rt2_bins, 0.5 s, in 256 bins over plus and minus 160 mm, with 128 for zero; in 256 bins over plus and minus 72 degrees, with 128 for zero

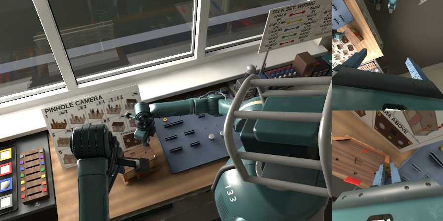R 487 -292 101, 0 0 -100, -7 -100 0, 17. L 390 146 567, 0 0 -100, 0 100 0, 110. Base. Camera 171 393 1226, 19 -60 -77, -96 -28 -2

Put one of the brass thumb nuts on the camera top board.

0 129 129 127 127 128 24 254 128 128 128 128 128 128 0 128 128 128
